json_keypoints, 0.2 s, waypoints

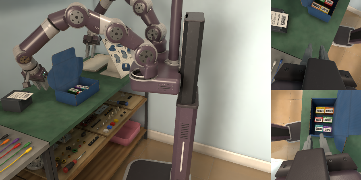R 464 -163 225, 0 50 -87, 100 -2 -1, 25. L 532 272 211, 3 -49 -87, -100 0 -4, 25. Base. Camera -129 1248 731, 19 -88 -44, -98 -21 0
{"right": {"points": [463.5, -223.0, 328.9, 441.3, -162.5, 225.2, 486.3, -163.3, 224.8]}, "left": {"points": [528.4, 330.4, 316.0, 510.1, 271.9, 210.4, 554.6, 272.0, 212.1]}, "base": [0.0, 0.0, 0.000]}

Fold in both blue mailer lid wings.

{"right": {"points": [463.6, -222.5, 328.9, 441.3, -162.2, 225.2, 486.3, -163.0, 224.8]}, "left": {"points": [528.2, 330.8, 315.9, 510.0, 272.3, 210.3, 554.6, 272.4, 211.9]}, "base": [18.8, 25.3, -0.093]}
